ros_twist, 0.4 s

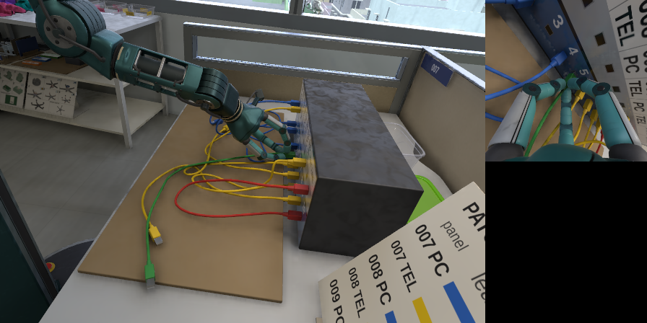R 498 -261 52, 60 -55 -58, -37 -84 40, 5, tips 0 -10 152, 10 6 151, -10 6 152. Base. Camera 35 -687 442, 52 64 -57, 81 -59 7

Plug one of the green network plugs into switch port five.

twist: {linear: {x: 0.018, y: -0.014, z: 0.004}, angular: {x: 0.00, y: 0.00, z: 0.00}}
gripper: {position: 0.000}
thumb: {thumb_x: 0.000, thumb_y: 0.000, thumb_z: 0.000}
index: {index_x: 0.000, index_y: 0.000, index_z: 0.000}
middle: {middle_x: 0.000, middle_y: 0.000, middle_z: 0.000}
cmd_vel: {linear: {x: 0.000, y: 0.000}, angular: {z: 0.000}}
